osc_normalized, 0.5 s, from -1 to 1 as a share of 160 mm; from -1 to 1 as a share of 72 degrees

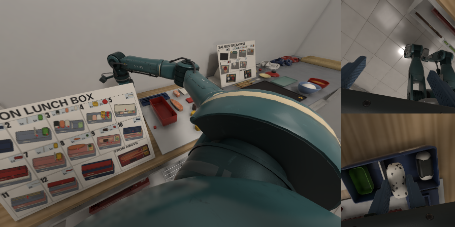R 570 -337 80, 1 1 -100, 89 -46 0, 28. L 273 330 223, 0 0 -100, 0 -100 0, 110. Base. Head -53 42. Camera 79 -67 445, 45 -59 -67, -80 -60 0

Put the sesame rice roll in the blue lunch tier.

[-0.011, -0.007, -0.248, 0.000, 0.001, 0.007, 0.51, 0.000, 0.000, 0.000, 0.000, 0.000, 0.000, -1.00, 0.000, 0.000, 0.000, 0.000, 0.000]
